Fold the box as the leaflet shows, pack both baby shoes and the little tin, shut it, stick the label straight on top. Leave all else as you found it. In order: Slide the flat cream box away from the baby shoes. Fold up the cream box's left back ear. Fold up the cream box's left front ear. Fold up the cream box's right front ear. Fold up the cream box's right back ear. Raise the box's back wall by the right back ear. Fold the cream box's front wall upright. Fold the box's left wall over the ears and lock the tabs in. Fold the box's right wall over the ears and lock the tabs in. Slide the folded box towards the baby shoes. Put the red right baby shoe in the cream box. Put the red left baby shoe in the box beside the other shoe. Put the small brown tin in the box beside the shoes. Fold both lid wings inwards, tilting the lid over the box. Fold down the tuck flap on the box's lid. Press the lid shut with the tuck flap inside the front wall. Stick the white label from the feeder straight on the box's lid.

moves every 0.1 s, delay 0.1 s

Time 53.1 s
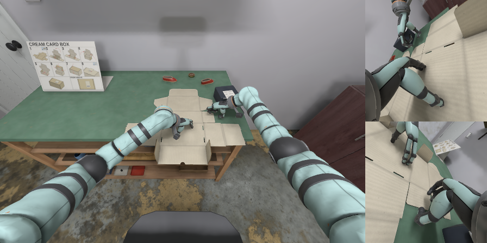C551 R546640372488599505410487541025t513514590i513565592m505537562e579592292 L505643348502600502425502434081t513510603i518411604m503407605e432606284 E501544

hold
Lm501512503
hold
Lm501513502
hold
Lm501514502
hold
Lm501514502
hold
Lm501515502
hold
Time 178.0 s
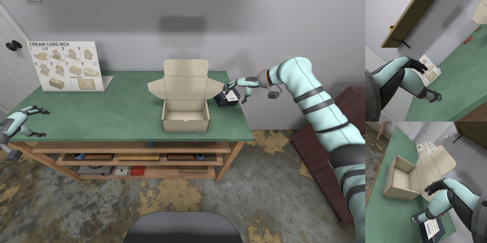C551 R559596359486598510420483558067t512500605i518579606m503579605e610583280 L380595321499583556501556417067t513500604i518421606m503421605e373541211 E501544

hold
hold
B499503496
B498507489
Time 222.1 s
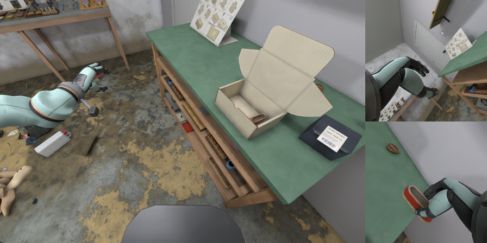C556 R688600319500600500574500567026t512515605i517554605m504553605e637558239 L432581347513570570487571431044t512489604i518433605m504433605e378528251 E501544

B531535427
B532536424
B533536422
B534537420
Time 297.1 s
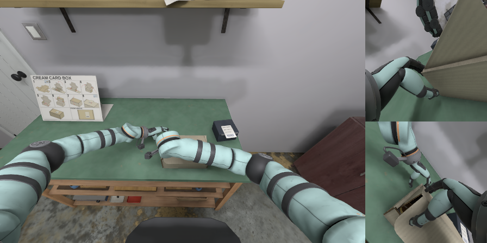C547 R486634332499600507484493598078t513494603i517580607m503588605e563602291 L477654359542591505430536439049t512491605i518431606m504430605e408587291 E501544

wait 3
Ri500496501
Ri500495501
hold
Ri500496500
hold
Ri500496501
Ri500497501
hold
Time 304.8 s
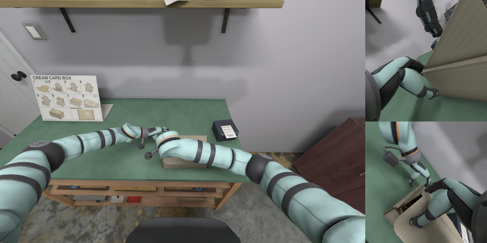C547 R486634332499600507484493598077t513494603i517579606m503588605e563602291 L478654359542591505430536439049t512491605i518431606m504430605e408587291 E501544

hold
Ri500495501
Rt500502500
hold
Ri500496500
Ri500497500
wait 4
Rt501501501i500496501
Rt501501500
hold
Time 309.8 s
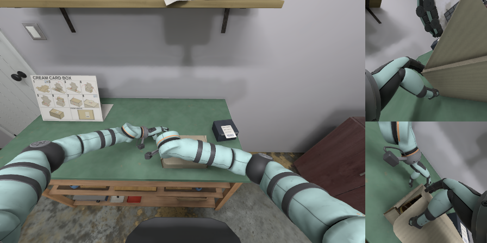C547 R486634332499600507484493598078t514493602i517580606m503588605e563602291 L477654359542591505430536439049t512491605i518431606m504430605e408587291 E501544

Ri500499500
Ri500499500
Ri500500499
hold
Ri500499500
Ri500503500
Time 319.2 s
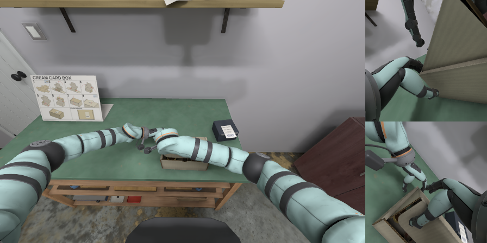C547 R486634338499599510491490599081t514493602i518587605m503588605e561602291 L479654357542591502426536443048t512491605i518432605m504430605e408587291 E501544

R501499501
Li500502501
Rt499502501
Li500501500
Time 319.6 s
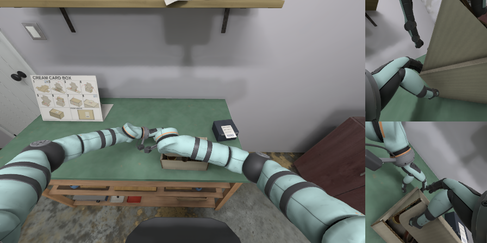C547 R486634339499599510491490599081t513493602i518587605m503588605e561601292 L479653357542591502426536443048t512491605i518431606m504430605e408587291 E501544

hold
hold
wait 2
Rt499504500
Li501501500
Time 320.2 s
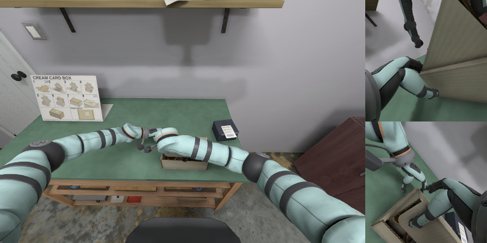C547 R486634339499599510492490599081t513492603i518587605m503588605e561601292 L479654357542591502426536443048t512491605i518431605m504430605e408587292 E501544

hold
hold
hold
hold
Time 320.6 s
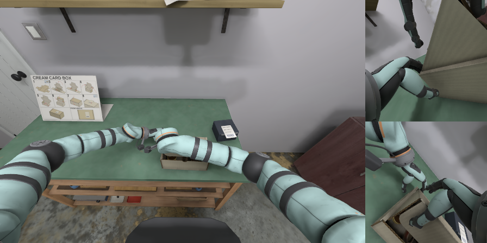C547 R486634339499599510491490599081t513493602i518587605m503588605e561601292 L479654357542591502426536443049t512491605i518430605m504430605e408587291 E501544

hold
hold
Li501500500
Rt500502500
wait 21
Li501501500
hold
hold
hold
hold
hold
hold
R501502499502501500500e501498502
R502504497
R502505496503502501500
R502507496503502501500
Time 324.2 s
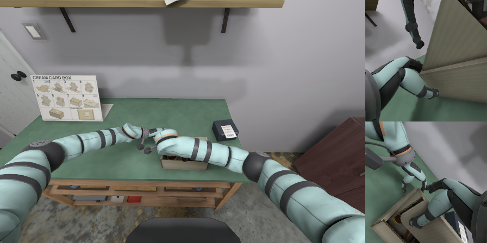C547 R486635338499599512492488599081t513493602i518587605m503588605e561601292 L479653357542591502426536443049t512491605i518430605m504430605e408586291 E501544

R501507496503502500500
R501506496
R501506496 Li500501500
R501506496
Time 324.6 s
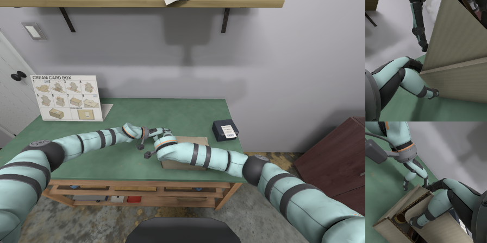C547 R486638337499599515495485599081t513494602i518587605m503588605e561604290 L479653357542591502426536443049t512491605i518430605m504430605e408586291 E501544

R501506496499500500500 Li500501499
R501506496497500500500
R501506496492500500500
R501506496488500499500m500497501 Li501501500
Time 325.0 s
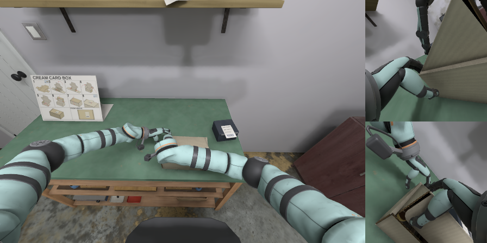C547 R486640336499599515495485599081t513494602i518590604m503590605e561605289 L479653357542591502426536443049t512491605i517430605m504430605e408587292 E501544

R501507497488500499500i500496501m500496501
R501507498489500500500i500495502 Li501501501
R501508499492500500500m501494502
R501509499m501493502
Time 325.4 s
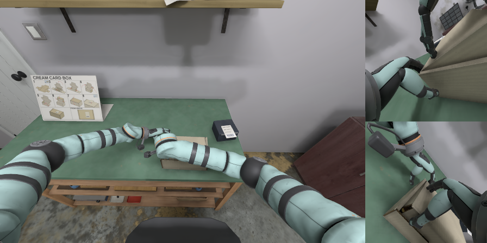C547 R486642335500600501495499600081t513493602i517589604m503592604e559604290 L479653357542591502426536443049t512491605i517430605m504430605e408587292 E501544

R501509499i501495502m501492503
R501509500m501491503
R501509500m501490503 Li502502500
hold
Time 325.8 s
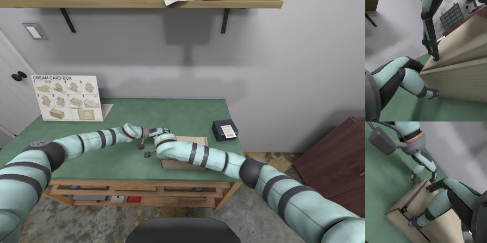C547 R486643335500600501496499600081t514492602i518588605m503591604e559605290 L479653357542591503426536443049t512491605i517430605m504430605e408587292 E501544

Rm501489504
hold
Rm501488504
Ri500496501
Rm502487504
Rt498504501
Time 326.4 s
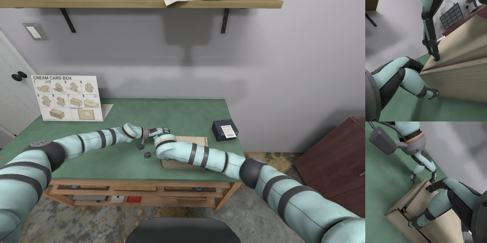C547 R486643335500600503496497600081t514491602i518587605m503591604e559605290 L479653357542591503426536443049t512491605i518430605m504430605e408587293 E501544

Rm502486504
hold
R501504499t499502501i500501500m501488502 Li501502500
Rt500498501i500503499m501490501 Li500501500
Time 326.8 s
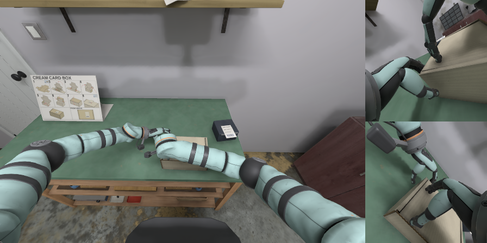C547 R486644335500600501496499600078t512494603i518584606m504586607e559605289 L479653357542591502426536443048t512491605i519431605m504430605e408587292 E501544

Rt501497501i500503499m500491501
Rm500491501
R501500497t501510501i500497500m500495500 L500497503500501500500
R501492498t500514501i500492500m500491499e500495504 L500494509500502500500
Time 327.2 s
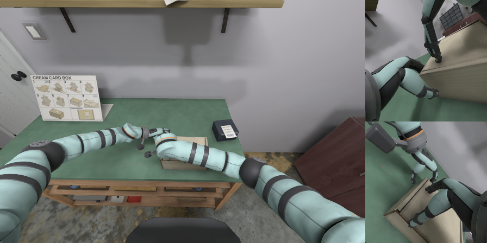C547 R486644335500600500496500600081t513492604i518584606m504586606e559605289 L479653357542591502426536444048t512491605i518431605m504430605e408587292 E501544

R502481499i500492499m499491499e501492506 L497488512500503500500i499500500
R504470500t500509499m499490499 L490481512501503500500i499499500
R513467502503498501500t500509500i500494499m500488500 L483473506
R525468507509496502500t500511500i500490500m500488500 L475466496501500501500i500499500
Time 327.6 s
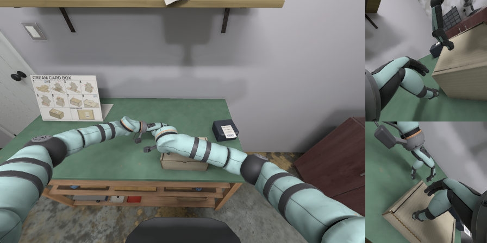C547 R487635335500600498495502600055t513507605i518575605m503574605e559603290 L476647362543590501424537447048t512491605i518431605m504430605e409584293 E501544

R535469510512495504500t500512500i500488500m500488500 L473465485503500503500
R541471511514494504500t500509500i500488500m500494500 L475470472506499505500
R543473513515494504500t500503500i500495500m500494500e553487497 L477475465508499507500
R543473513516495504500t500503500i500495500m500496500e553484494 L480478464508499507500
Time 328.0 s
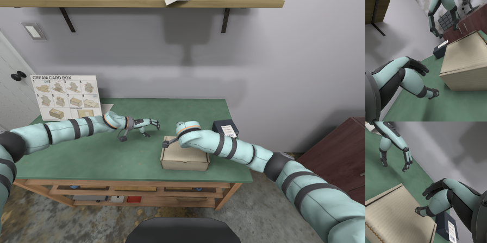C547 R503622340494598517487482598030t513519605i518562605m503562606e576600291 L464634354537593508422536448049t512491605i518431605m504430605e395571288 E501544

R543475514515495504500t500506498i500496499m500496499e551483489 L484483469507499506500
R544477515515494504500t500502500i500497500m500499500e550482484 L489488478505500504500
R545479516514494504500i500499500e548482480 L494493487503500502500
R546483516513495504500e544482476 L498497494
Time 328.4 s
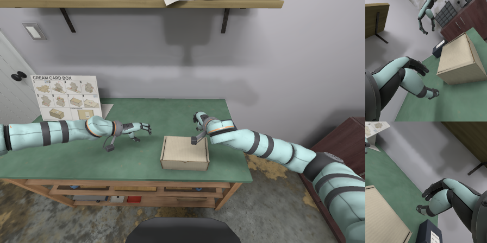C547 R521612348485591539481459589023t513522604i518558605m503558605e600593287 L457628343529594518420535450049t512491605i518431605m504430605e384560278 E501544

R546485516513495504500t500499500e540483473
R547488517513495504500e535485472
R548495516513496504500e528491471
R548501514513496504500
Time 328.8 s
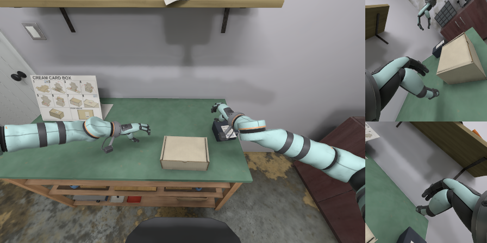C547 R542606357477581554477441578025t513521605i518558605m503558606e618585275 L456628342529594518420535451049t512491605i518431605m504430605e382559277 E501544

R544512510513495504500
R539526504513495504500
R532536497512496504500
R523544491510496503500
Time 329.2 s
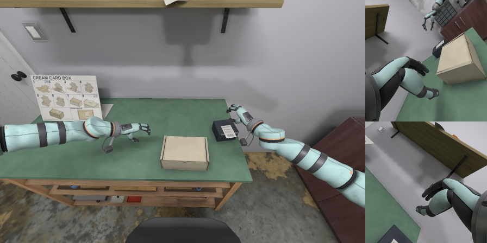C547 R560613361468568567476426563025t513521604i518558605m503559606e623591260 L456628342529594518420535451049t512491605i518431605m504430605e382559277 E501544

R518548488508497502500
R516549487508498502500
R514547486508498503500
R513545487507498503500
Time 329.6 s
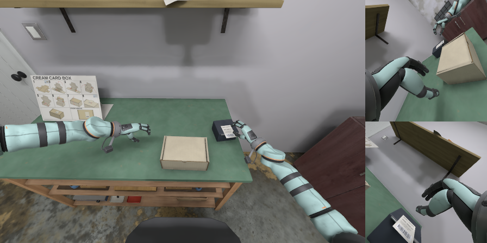C547 R568634356463558573475418552025t513521604i518558605m503558606e608616244 L456628343529594518420534451049t512491605i518431605m504430605e382559277 E501544

R511536490506498502500
R507524493505498501500
R504514495
hold
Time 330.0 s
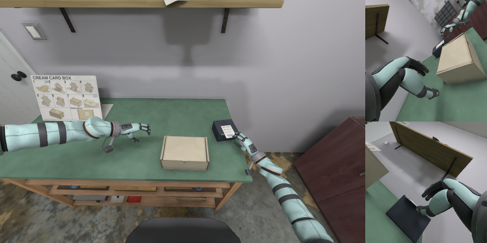C547 R573649352459550576476414544025t513521604i518558605m503558606e595625241 L456628343529594518420534451049t512491605i518431605m504430605e382559277 E501544

hold
R500498499
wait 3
R499498499
L500499499
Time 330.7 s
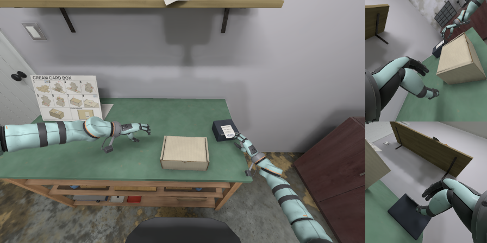C547 R573649352459550576476414544025t513521604i518558605m503559606e595625241 L456628343529594518420535451049t512491605i518431605m504430605e382559277 E501544

R500499499
R500499499
hold
R500499500 L500498499
R500502505
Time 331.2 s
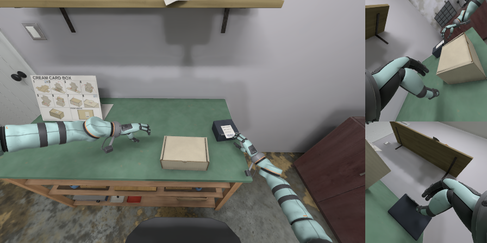C547 R573649352459550576476414544025t513521604i518558605m503558606e595625241 L456628343529594518420535451049t512491605i518431605m504430605e382559277 E501544

R499504511
R499504515
R499502516
R498500514500500500500
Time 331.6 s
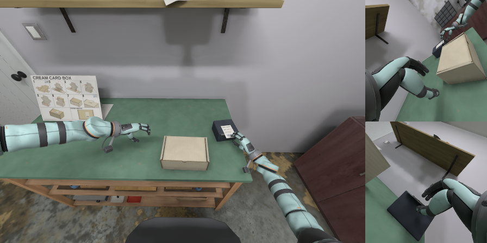C547 R572651358459550576476413544025t513521604i518558605m503558606e593624247 L456628343529594518420534451049t512491605i518431605m504430605e382559277 E501544

R498499511
R499499506
hold
hold
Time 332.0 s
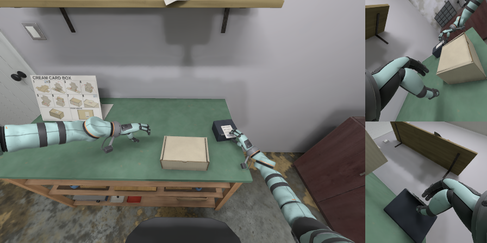C547 R572652362459550576476413544025t513521604i518558605m503559606e592623253 L456628343529594518420535451049t512491605i518431605m504430605e382559277 E501544

hold
hold
R501499499
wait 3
Rt500505500i500495500m500494500
hold
Rt500505500i500495500m500494500
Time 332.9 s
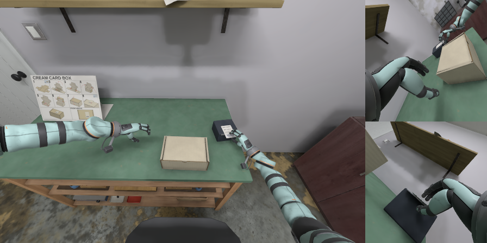C547 R572652362459550576476414544021t513523605i518556605m503556606e592623253 L456628343529594518420535451049t512491605i518431605m504430605e382559277 E501544

Rt500505500i500495500m500494500
Rt500504500i500495500m500494500
Rt500504500i500495500m500494500
Rt500505500i500494500m500494500
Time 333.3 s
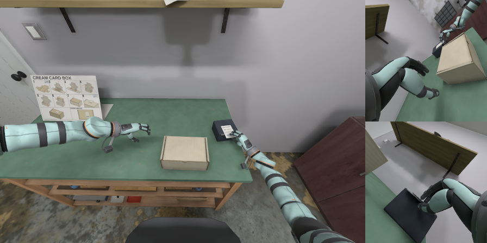C547 R572652362459550576476414544008t513528605i518550605m503549606e592623253 L456628343529594518420535451049t512491605i518431605m504430605e382559277 E501544

Rt500505500i500494500m500499499
Rt500505500i500494500
Rt500506500i500499500
Rt500505498i500495498m500497499
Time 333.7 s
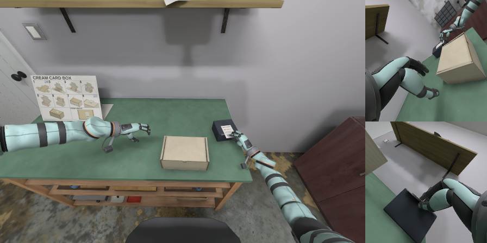C547 R572652362459550576476413544003t513531605i518546607m503547605e592623253 L456628343529594518420535451049t512491605i518431605m504430605e382559277 E501544

Rt501509496i499491496m500495499
Rt501513494i499487495m500493498
hold
hold
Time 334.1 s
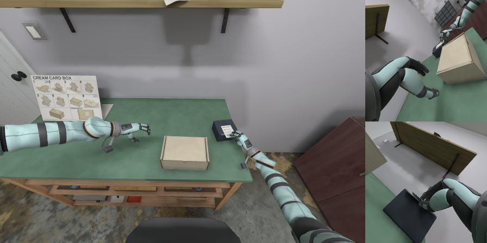C547 R572651362459550576476413544000t513534604i518545606m503546605e592623253 L456628343529594518420535451049t512491605i518431605m504430605e383559277 E501544

Ri498489495
hold
hold
hold
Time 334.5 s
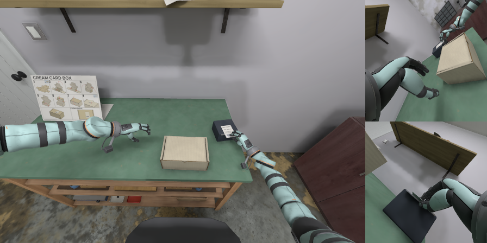C547 R572651362459550576476413544000t513535604i517545606m503545605e592623253 L456628343529594518420535451049t512491605i518431605m504430605e382559277 E501544

hold
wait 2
R501496499
R501489499
R501484498
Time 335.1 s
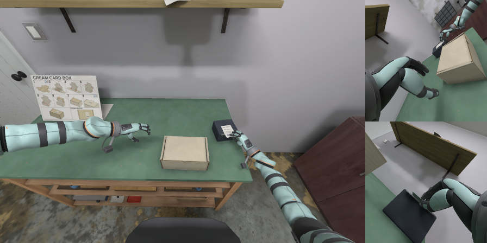C547 R572651362459550576476413544000t513535604i517545605m503544605e592623253 L456628343529594518420535451049t512491605i518431605m504430605e383559277 E501544

R501479495
R501473491t501509497m501496498
R502470487
R502469485t501505498i500493497m501497498
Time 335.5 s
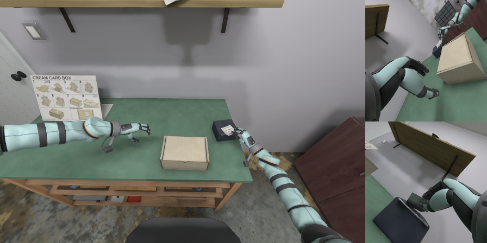C547 R572642360459551576476414544000t513536603i517543605m503543605e597623248 L456628342529594518420535451049t512491605i518431605m504430605e382559277 E501544

R502470485t501506498
R502475487t501508497i500492497
R501482490t501510497i500491497m500496498
R501490495t501508497i499493497
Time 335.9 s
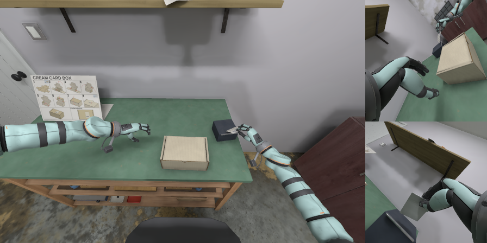C547 R573630355459551576476414545000t513535603i518543605m504544605e605620240 L456628343529594518420535451049t512491605i518431605m504430605e382559277 E501544

Rt500505498i499494497m500497498
hold
hold
Ri499495498 B499500500
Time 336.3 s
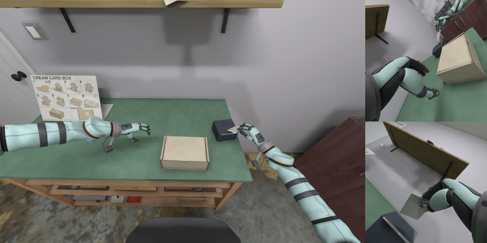C547 R573628353459550576476414544000t513535604i518543605m504544604e606619239 L456628343529594518420534451049t512491605i518431605m504430605e382559277 E501544

B490501497
R500498498 B476503493
B465504491
B464504491
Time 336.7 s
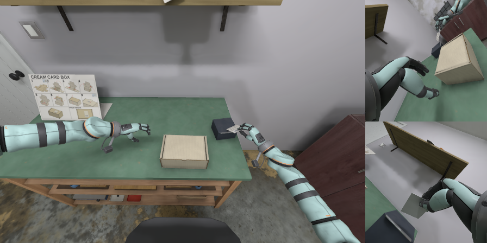C547 R573629352459551576476414545000t513535603i517543605m504544604e606619235 L456628341529594517420534450049t512491605i518431605m504430605e382558273 E501544

B472503492
B486501496
hold
L501505513
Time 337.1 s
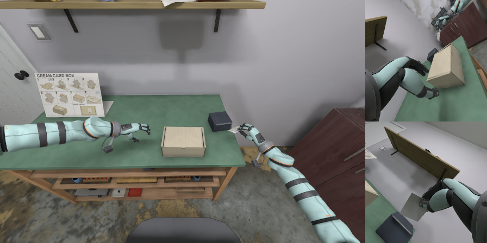C546 R573627355459549577476413543000t513535603i517543605m504544604e606619245 L457627345529594520420535451049t512491605i518431605m504430605e383559283 E501544

hold
hold
hold
hold
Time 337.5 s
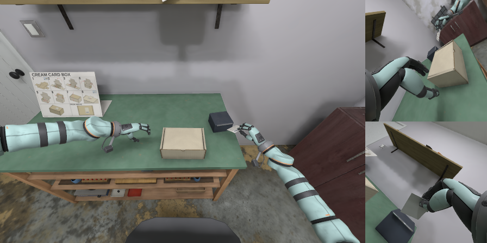C547 R573629352459551576476414545000t513535603i517543605m504544604e606619237 L456628342529594518420534450049t512491605i518431605m504430605e382559275 E501544

hold
hold
hold
R500500500
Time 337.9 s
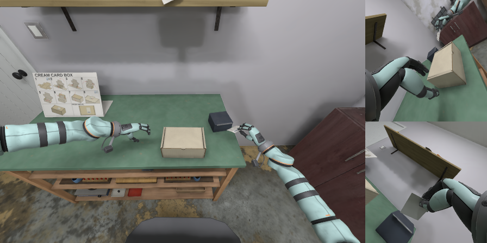C547 R573628354459550576476413544000t513535603i517543605m504544604e606619240 L456628343529594518420535451049t512491605i518431605m504430605e382559278 E501544

R500503497e505502500 L500503497e500502502
R500512497e509508502 L500512496e501508504
R500520498e509515503 L500520498e501516506
R501523500e508517503 L500523501e501519506
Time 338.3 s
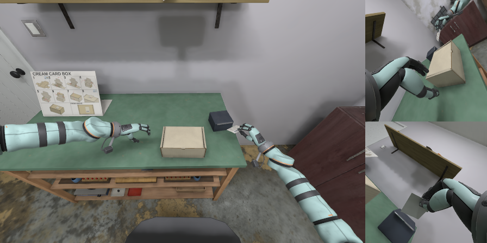C547 R573629352459550576476414544000t513535603i517543605m504544604e608618239 L456628342529594518420534451049t512491605i518431605m504430605e383558277 E501544

R500522501e507516503 L500522501e501517506
R500516500e508514502 L500516499e500513504
R500507498e509509501 L500506498e499506503
Re507502501
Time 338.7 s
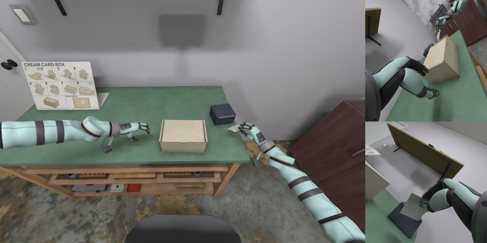C549 R573629349459550576476414544000t512535603i517543605m504544604e611615236 L456628338529594518420534451049t512491605i518431605m504430605e382555275 E501544

R500496498
hold
hold
hold
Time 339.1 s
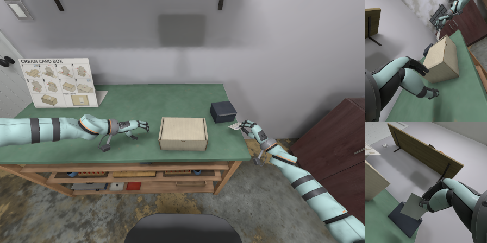C549 R573626348459550576476414544000t513535603i517543605m504544604e613613236 L456626337529594518420535451049t512491605i518431605m504430605e382553275 E501544

Re502498502
Re508492504
Re512488506
Re513486508
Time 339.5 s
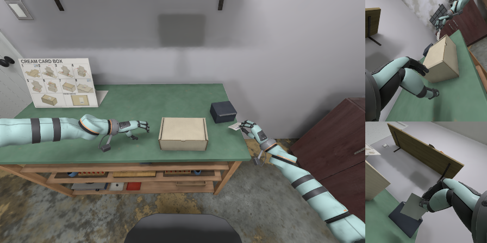C549 R573627348459550576476414544000t512535603i517543605m504544604e614611236 L456626337529594518420535451049t512491605i518431605m504430605e382553275 E501544

R500499499e513485509
Re513483510
Re513481511
Re513479513
